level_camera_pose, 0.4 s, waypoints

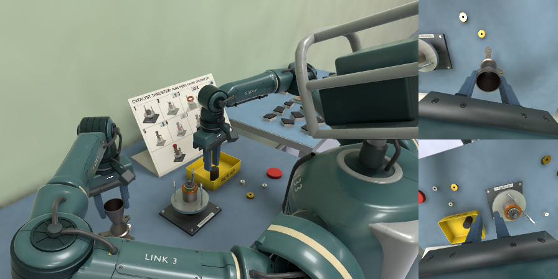R 7 509 731, -1 100 0, -64 0 -77, 25. L -229 503 540, 0 100 0, -81 0 -59, 47. Base. Camera 672, 0 50 86, 100 0 0
R502627433499600500436500423025 L443626385500600500419500441047 B500500500

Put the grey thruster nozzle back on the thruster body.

R534637448500600500436500423028 L466611406500600500419500441038
